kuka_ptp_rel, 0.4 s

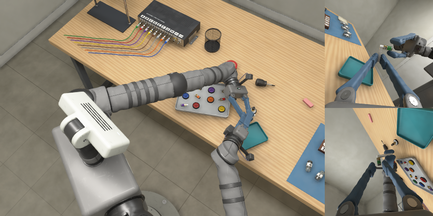R joints 50 34 -61 119 32 -61 -4, 615 4 173, 78 53 -34, -47 14 -87, 21. L joints 82 -8 144 33 -8 -142 139, 633 13 118, -21 -98 -3, -85 16 50, 5. Camera 92 -465 1393, 17 47 -86, 89 -45 -7

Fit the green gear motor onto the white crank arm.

R: PTP_REL {A1 0.36, A2 -0.51, A3 -0.22, A4 -1.24, A5 0.32, A6 0.90, A7 -0.60}
R: GRIP(0.5)
L: PTP_REL {A1 -0.02, A2 0.02, A3 0.00, A4 -0.06, A5 0.00, A6 0.02, A7 0.02}
L: GRIP(0.0)
